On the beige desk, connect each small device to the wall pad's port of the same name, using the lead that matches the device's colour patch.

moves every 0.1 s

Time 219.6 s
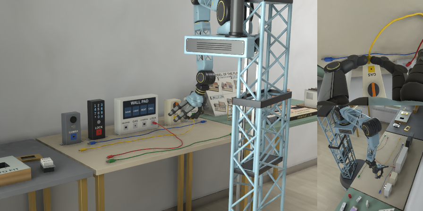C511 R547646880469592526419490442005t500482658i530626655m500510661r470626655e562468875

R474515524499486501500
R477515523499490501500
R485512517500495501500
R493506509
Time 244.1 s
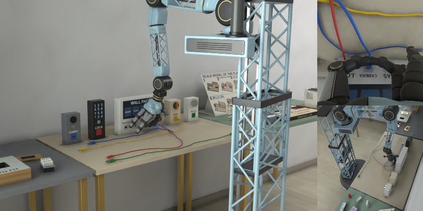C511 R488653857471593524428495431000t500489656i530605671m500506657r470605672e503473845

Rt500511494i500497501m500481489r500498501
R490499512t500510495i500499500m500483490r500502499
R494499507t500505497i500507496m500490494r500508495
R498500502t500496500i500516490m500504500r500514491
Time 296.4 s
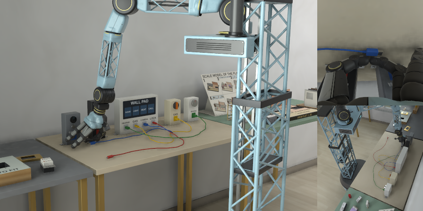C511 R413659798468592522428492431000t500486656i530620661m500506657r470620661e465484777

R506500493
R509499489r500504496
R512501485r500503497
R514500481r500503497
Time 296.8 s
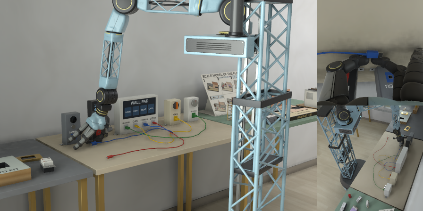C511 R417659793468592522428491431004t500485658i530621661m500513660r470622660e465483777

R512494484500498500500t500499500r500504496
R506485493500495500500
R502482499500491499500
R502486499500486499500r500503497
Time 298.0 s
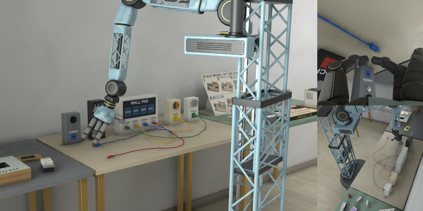C511 R422651787462592499486493401005t500484658i530621661m500513660r470620661e472475800

R503498496499481500500
R504498498499481500500r500503497
R504497498499481500500r500503497
R503497497500482500500r500503497
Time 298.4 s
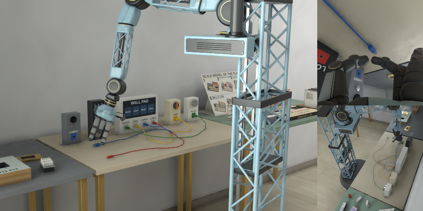C511 R424650786464592488514493401005t500484658i530621661m500513660r470617663e476475809

R503498497500482500500r500503497
R503498497500482500500
R503498497499482500500r500505496
R504497497499481500500
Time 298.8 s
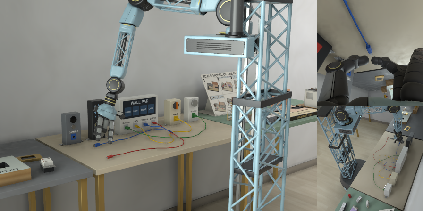C511 R426649784469593479540493409005t500484658i530621661m500513660r470618663e481476818

R503497497499483500500r500506495
R502498498500488500500r500505496
R502500499500493500500r500504496
R501500499
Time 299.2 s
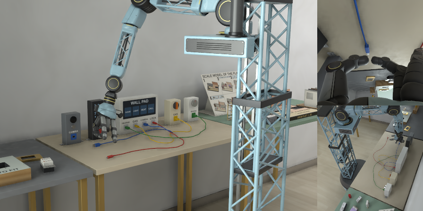C511 R427648783472593475554493416005t500484658i530621661m500513660r470623658e485478824

hold
hold
hold
Ri500496503
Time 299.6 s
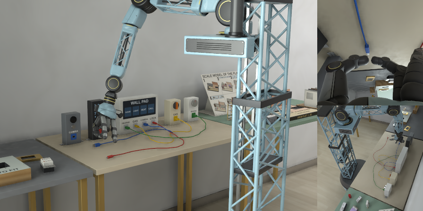C511 R427648783472593474554493416005t500484658i530620661m500513660r470624657e485478825

Ri500487510
Ri500492506
Ri500485510
Ri500478512
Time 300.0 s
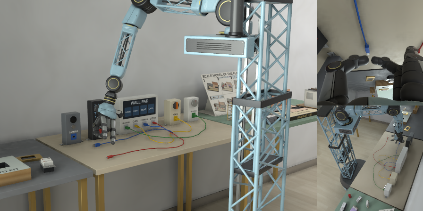C511 R427648783472593474554493416005t500484658i530602674m500513660r470624657e485478825

Ri500477511
Ri500477510
Ri500476508
Ri500475506
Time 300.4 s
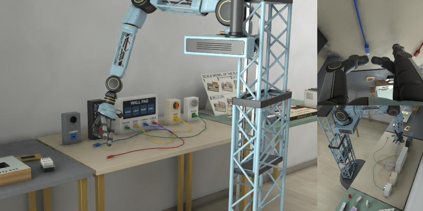C511 R427648783472593474554493416005t500484658i530570688m500513660r470624657e485478825

Ri500476504
Ri500483502
Ri500488501
Ri500510497
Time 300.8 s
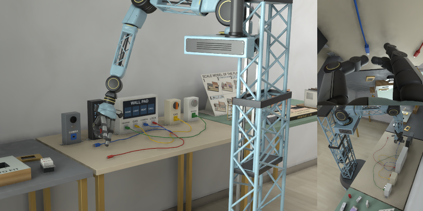C511 R427648783472593474554493416006t500484659i530548691m500513660r470624657e485478825

Ri500510498
Ri500488499
Ri500478500
Ri500479500
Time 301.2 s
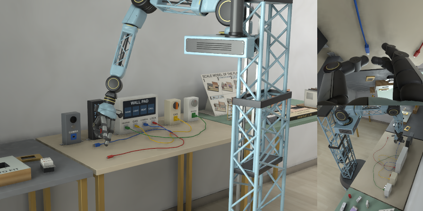C511 R427648783472593474554493416005t500484658i530539689m500513660r470624657e485478825

Ri500486498
Ri500491498
Ri500493498
Ri500493497
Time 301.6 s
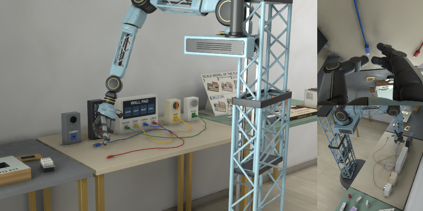C511 R427648783472593474554493416005t500484658i530527687m500513660r470624657e485478825

Ri500493497
Ri500493497
Ri500493496
Ri500494496
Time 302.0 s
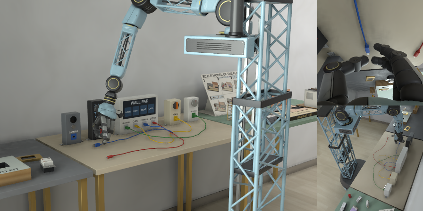C511 R427648783472593474554493416005t500484658i530517682m500513660r470624657e485478825

R499500499i500494496
R495502496i500495497
R491505493
R490505493
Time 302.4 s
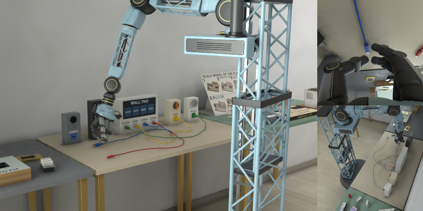C511 R424650781472593474554493416005t500484658i530511679m500513660r470624657e484480824

R491504495i500499499
R496502497
R499501498
hold
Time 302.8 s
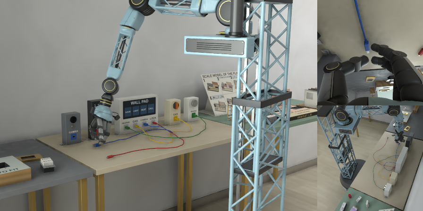C511 R422651780472593474554493416005t500484658i530510678m500513660r470624657e483481822

hold
R500502500
R499504500
R499504500
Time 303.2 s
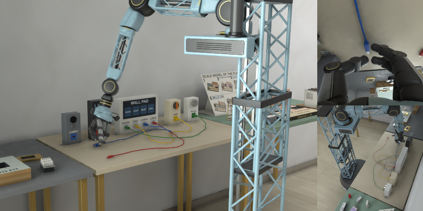C511 R422652780472593474554493416005t500484658i530510678m500513660r470624657e482482822

R499503500
R499502501
R498500503
R497498504
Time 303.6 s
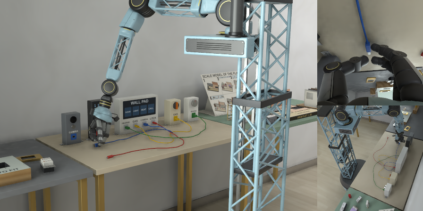C511 R421652781472593474554493416005t500484658i530510678m500513660r470624657e483483822

R496497504
R495496504
R495496505
R496496505
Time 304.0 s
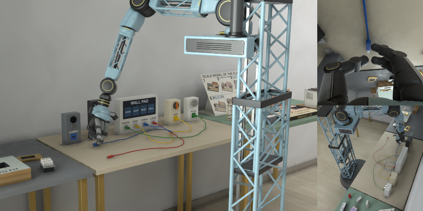C511 R419651783472593474554493416005t500484658i530511678m500513660r470624657e483483823

R497496505
R497496505
R497496504
R498495502
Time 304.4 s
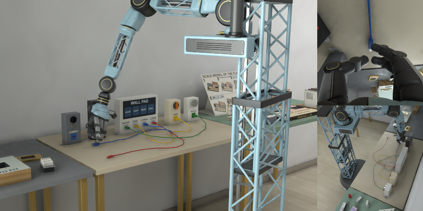C511 R418649785472593474554493416005t500484658i530511678m500513660r470624657e484482825

R499493500
R502492498
R504492496
hold
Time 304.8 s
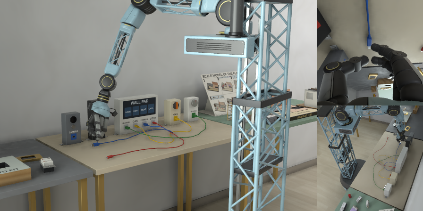C511 R419646783472593474554493416005t500484658i530511678m500513660r470624657e485479825

hold
hold
R503496500500504500500t500488508i500580500m500500497r500498502
R506493499501508500500t500472510i500614479m500509500r500501500
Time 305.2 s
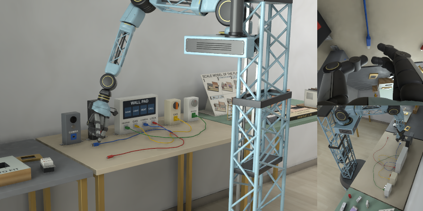C511 R420645784471593476551493414011t500479662i530554686m500513658r470624657e484478824

R509492500501513500500t500478503
R512493503501517500500t500490494m500507502
R514494508502519499500t500502492
R514495510502519499500t500504496e489482472
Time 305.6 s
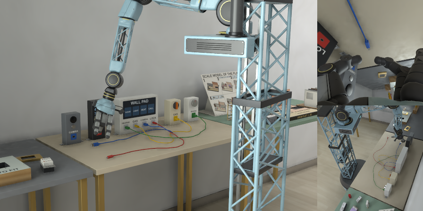C511 R425642786467593485528494404031t500467657i530624658m500521660r470624658e480469813

R514497510502518500500t500506500r500501499e491487476
R515498512503518500500t500507501e491490476
R515498511503519499500t500507500e492491477
R514498511502519499500t500505498i500499501m500493497r500500499e492492477
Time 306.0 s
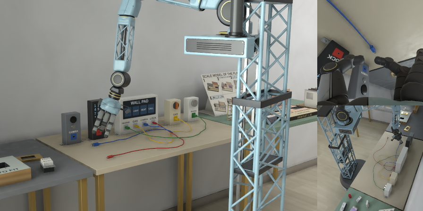C511 R431641791464593497500497400024t500474658i530624657m500521660r470623658e477464804

R513499512502519499500t500512495i500494505m500481490r500498502e492494477
R511500514502519500500t500501501i500501500m500501501r500502498
R511501515502518499500t500499502m500508504r500505496
R510501517502518499500
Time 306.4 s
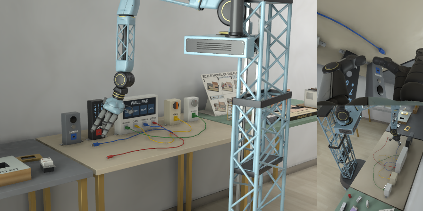C511 R435641797466594509472499404018t500477658i530624658m500519659r470623658e474462797

R508502517502519499500r500503497
R508502517503519500500r500501499
R508502517503519500500
R508503517502519499500
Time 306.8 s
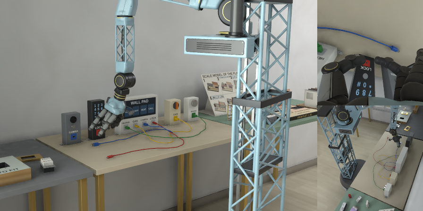C511 R439642805470593521446501416022t500476658i530624657m500521660r470625657e472463790

R506504518502518499500
R503504519502518499500e494506483
R501504516502514499500
R499504511501510500500
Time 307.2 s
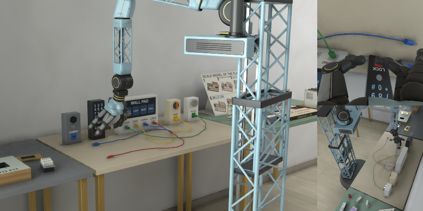C511 R440644812477593528428503431022t500476658i530624657m500521660r470625657e469465785

R499502506501505500500
hold
hold
R500500500
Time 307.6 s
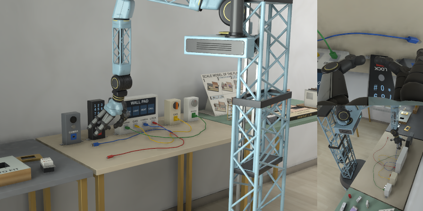C511 R440644813477593530426504433022t500476658i530624657m500521660r470625657e469466783

R500501500
R498507501
R497513501
R498516501
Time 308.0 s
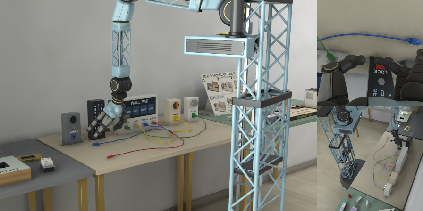C511 R439648813478593530426504433022t500476658i530624657m500521660r470625657e468469782

R499515500
R499512500
R500509500
R500506501
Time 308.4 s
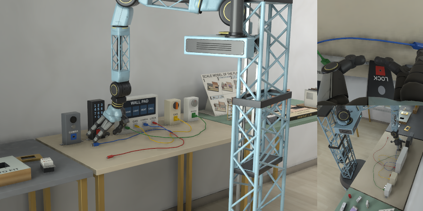C511 R439653813478593530426504433022t500476658i530625657m500521660r470625657e467474782

R500505500
hold
hold
hold
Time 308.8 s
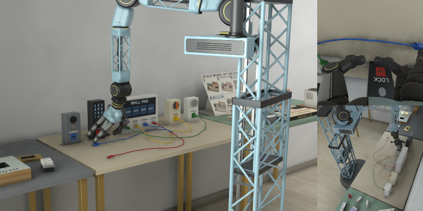C511 R439654813477593529426503432022t500476658i530626656m500521660r470625657e467475784

R500501501i500499502
R498501503
R497502504i500498502
R497502504i500501500
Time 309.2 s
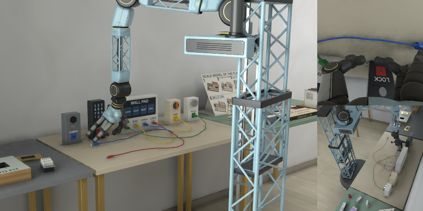C511 R438654815477593529426502432022t500476658i530626656m500521660r470625657e467475785

R498502504i500501500
R497502505
R497502504i500499501
R497501504
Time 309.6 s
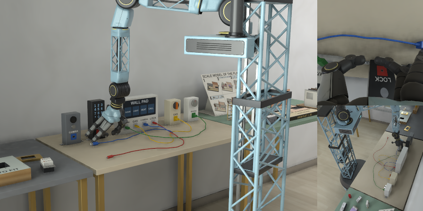C511 R437654816477593529426503432022t500476658i530627655m500521660r470625657e467476785

R498498503
R499495502
R501489499i500497502
R503485497i500498502
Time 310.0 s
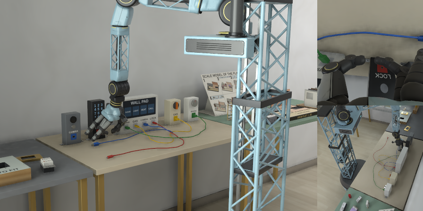C511 R436651817477593530426503432022t500476658i530624657m500521660r470625657e467474784

R502490497
hold
R500500500
hold
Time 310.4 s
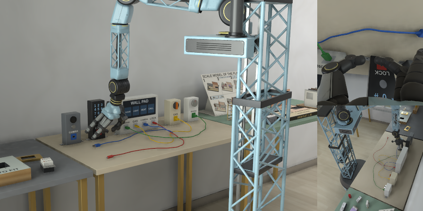C511 R437649816477593530426504433022t500476658i530625657m500521660r470625657e468472783

hold
hold
R504492495500498500500t500498500m500502500
R508483488500495500500e506480509
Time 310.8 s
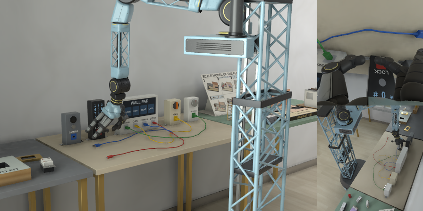C511 R438647815477593529428504431024t500475658i530624657m500522660r470625657e468470783

R509477483499489500500e509474514
R507477481499485500500
R503486482498483500500
R498495483498482500500
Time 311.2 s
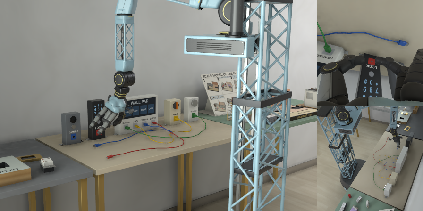C511 R440640807471593522445503417026t500474658i530624657m500523660r470625657e471461788

R496500487498482501500
R495502487498482501500
R495502487498482500500
R495502486498482500500
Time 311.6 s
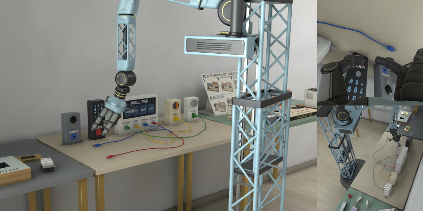C511 R438640800466593512469501405026t500474658i530624657m500523660r470625657e474461795

R495502487498482500500
R495502487498482500500e508504523
R495501488498482500500e508504522
R495502487498482501500
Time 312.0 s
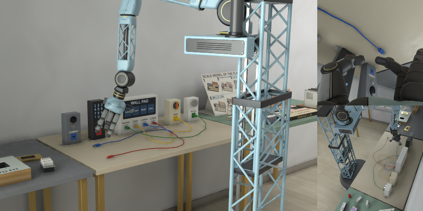C511 R435641795465594500496499400026t500474658i530624657m500523660r470625657e476462802

R494502488498482501500
R494502488498482500500
R494502489498483500500
R494502488498483500500
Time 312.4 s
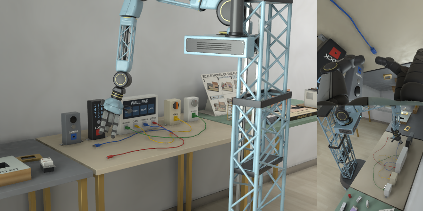C511 R433642789466594489523497403026t500474658i530624657m500523660r470625657e478465809

R494501489498482500500
R494501488497482500500
R494502489497482500500
R495503489498482500500
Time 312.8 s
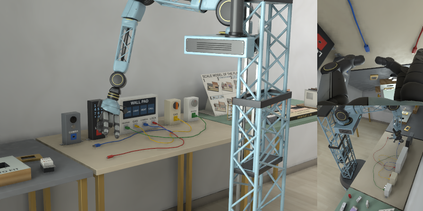C511 R430643784471593478548494413026t500474658i530624657m500523660r470625657e483469818

R494506490498482501500
R495510490498483501500
R497512494498487500500
R498511497499491500500
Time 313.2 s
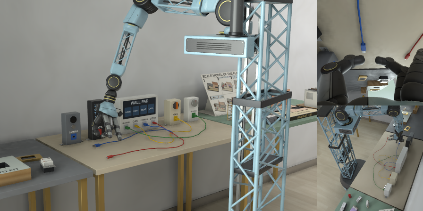C511 R429647781477593471566493426026t500474658i530624657m500523660r470625657e487478828

R499507499
R500502499
R500500499499500500500
hold
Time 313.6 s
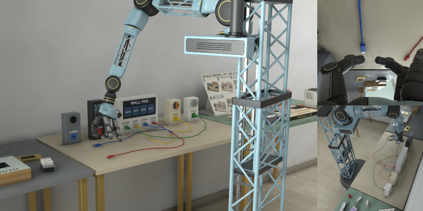C511 R429648780478593469568493427026t500474658i530624657m500523660r470625657e488482830

hold
R499505503
R498512506
R496520509
